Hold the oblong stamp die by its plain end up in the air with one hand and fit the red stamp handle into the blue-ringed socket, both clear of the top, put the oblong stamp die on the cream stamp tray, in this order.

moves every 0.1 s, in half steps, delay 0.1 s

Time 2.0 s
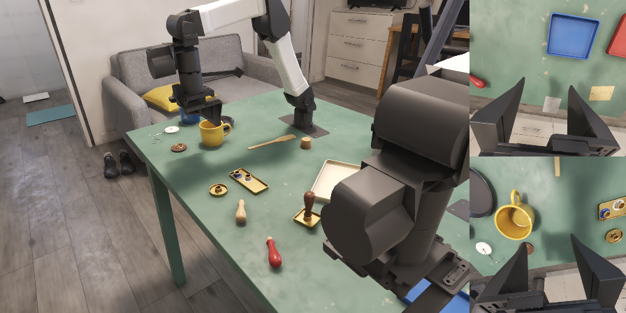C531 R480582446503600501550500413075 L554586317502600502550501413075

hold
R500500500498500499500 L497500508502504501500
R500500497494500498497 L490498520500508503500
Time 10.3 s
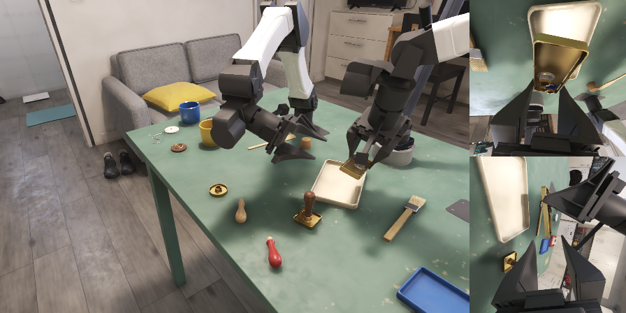C531 R546579394585534459540408506045 L565587403498590543432467566044

R533528477505498481500
R538530474507498480500
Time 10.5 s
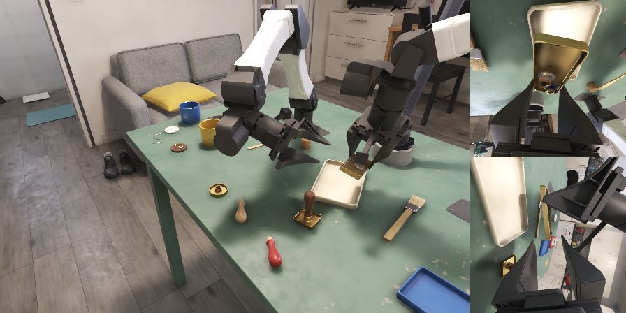C531 R549582391587529460534406504045 L565587403498590543432467566044

R539528475506500482500
R539522475504500488500
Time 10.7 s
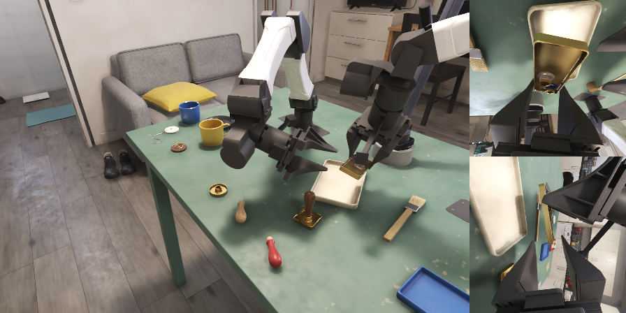C531 R552584389588526461530405503045 L565587403498590543432467566044

R539516479
R536512482
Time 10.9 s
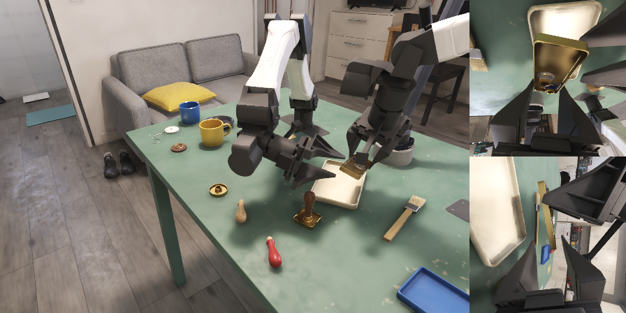C531 R557586386589525461528404502045 L565587403498590543432467566044

R533508487500500497500
R525502491
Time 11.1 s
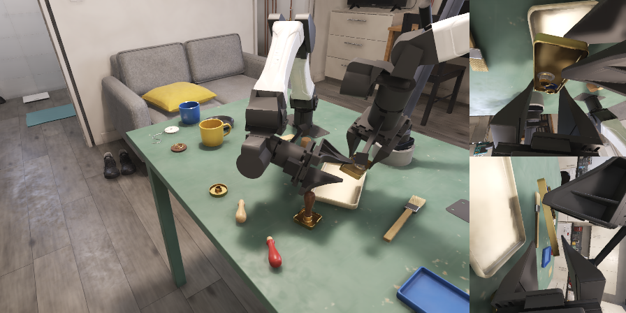C531 R559587385589524461527404502045 L565587403498590543432467566044

R518500496
R513498500
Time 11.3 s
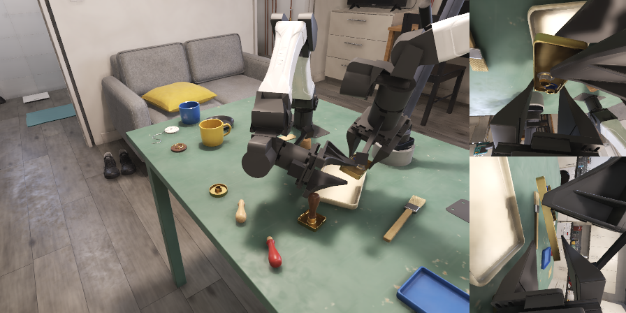C531 R561587384589524461527404502045 L565587403498590543432467566044

hold
hold
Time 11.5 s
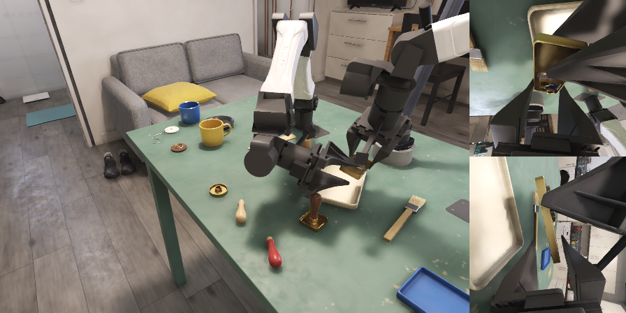C531 R561587384589524461527404502045 L565587403498590543432467566044

R503498502500498500460
R503498502500498500460
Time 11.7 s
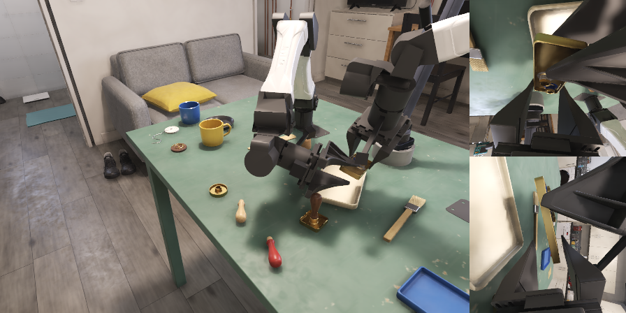C531 R561587385589524461527404502027 L565587403498590543432467566044

R504498501500498500462
hold
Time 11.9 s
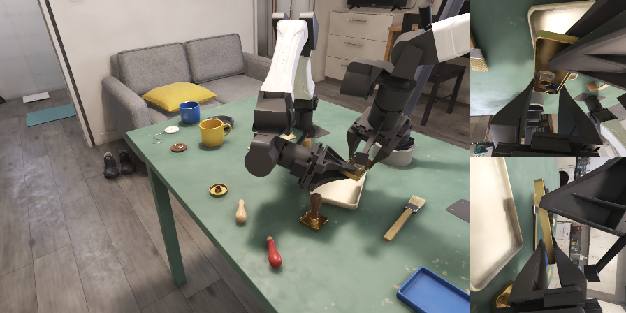C531 R561587385589524461526403501009 L566587403498590543432467566045

R501504498 L495492504501504506500
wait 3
L495492504501502506531
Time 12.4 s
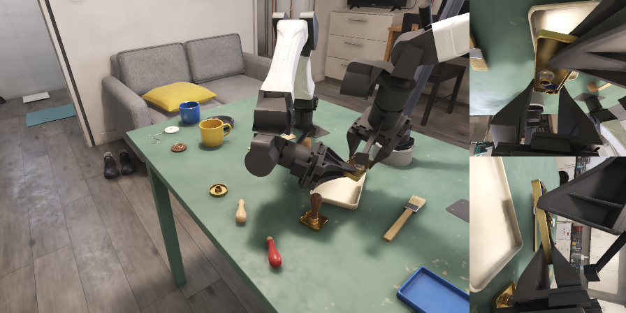C531 R561586385589524461526403501008 L566587403498590543432467566044

hold
hold
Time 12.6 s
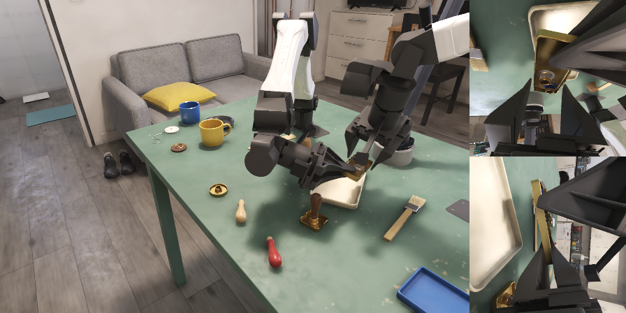C531 R561587385589524461527404502008 L565587403497590542433467566075

hold
L499492502
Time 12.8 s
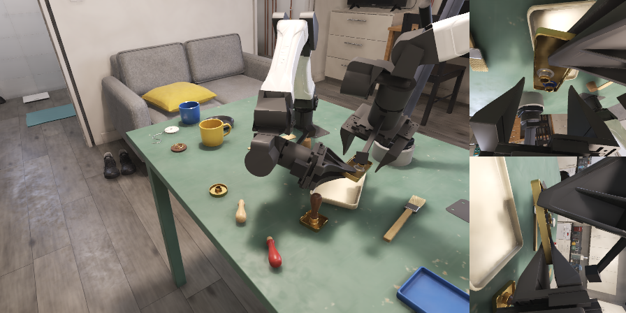C531 R561587385589524461527404502008 L565586403497590543433467566075

L499488502
L499476494
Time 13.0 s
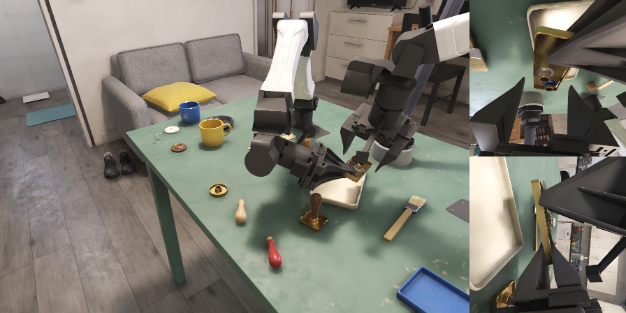C531 R561587385589524461527404502008 L566585403497590543433466566075

L500460487499500502500
R503498500501500498500 L500442474498494499500
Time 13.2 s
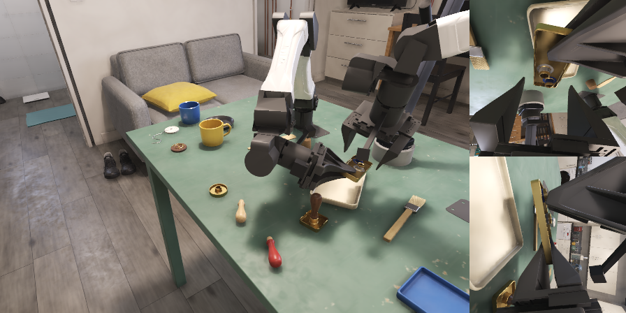C531 R561587385589525461528404502008 L566581401497590542433467566075

R502496501 L494428455497484498500
R497486508506502495500 L485428438495476496500
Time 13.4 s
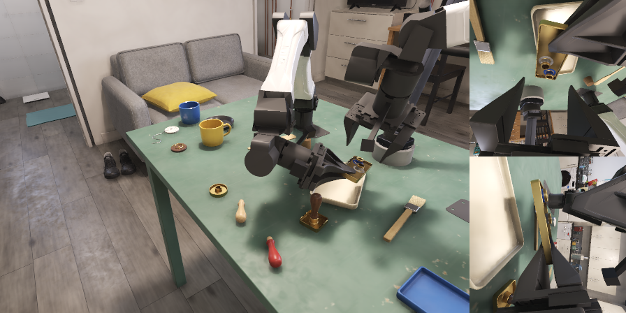C531 R560587385588525461528404502008 L565576398496591542430468563075

R489472514515506491500 L471440430495472494500
R477458520523512490500 L454464425493468492500
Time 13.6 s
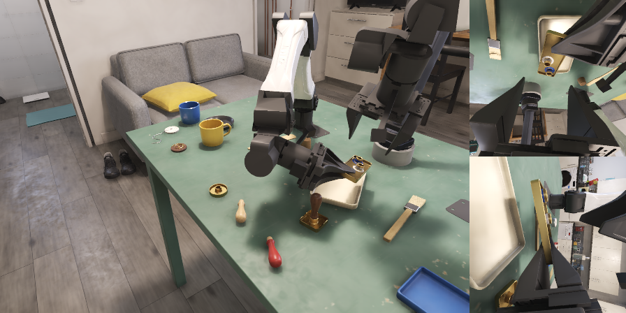C531 R560587386588526461527404496008 L563569391494592540423470557075

R467444520527516488500 L433492423492464491500
R462442514530518488500 L421512422492464491500
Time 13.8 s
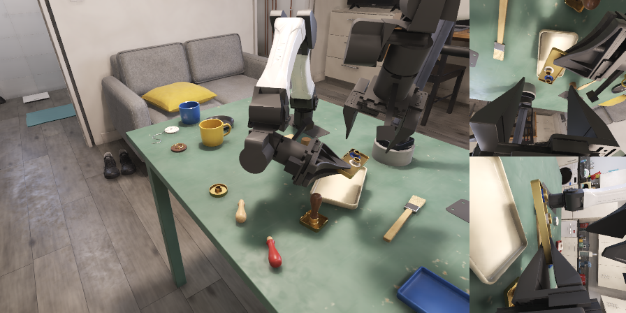C531 R556584388587528459524404485008 L557568383492593536416474548075

R464450505530518488500 L414522421492462491500
R464460498531518486500 L413524420492462491500
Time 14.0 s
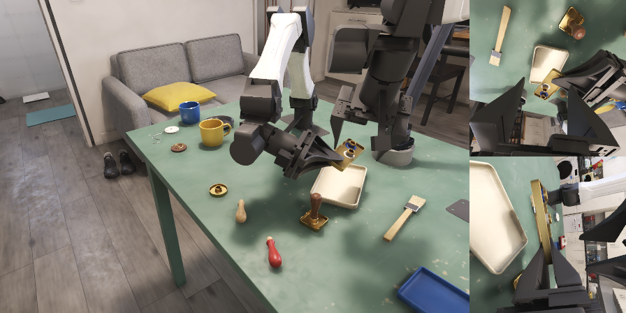C531 R552580389585531457521406474008 L549570375491594533410478538075

R464468495531520486500 L410524421492462491500
R462470491531520486500 L410530423493464490496
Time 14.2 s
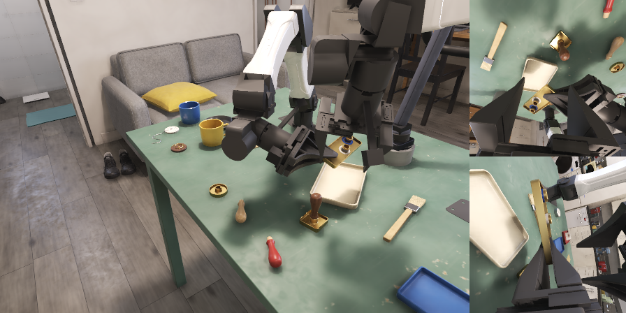C531 R548578388582534454515410460008 L537573366489595528405482524075

R463472492533520487500 L416540433493466490500
R465472490534518486500 L417552444495470491490
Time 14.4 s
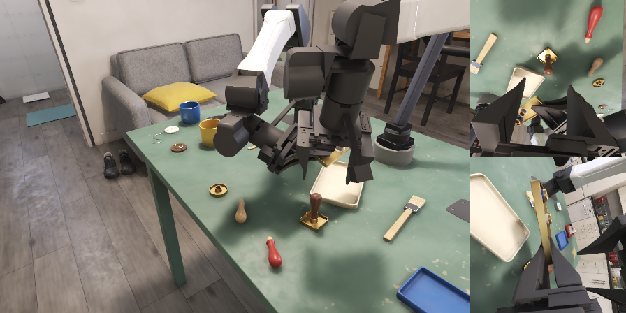C531 R544576388580537453510415449008 L529578359489596525402485514062

R465474490532518484500 L420566453493476492500
R465478490532518484500 L419574461495480494490
